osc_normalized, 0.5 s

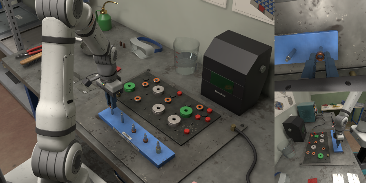R 424 200 983, 0 0 -100, 11 99 0, 17. Base. Camera -208 -612 1823, 55 57 -61, 69 -72 -5

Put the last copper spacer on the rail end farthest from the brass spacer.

[0.000, 0.000, -0.195, 0.000, 0.000, 0.000, 0.99, 0.000, 0.000, 0.000]
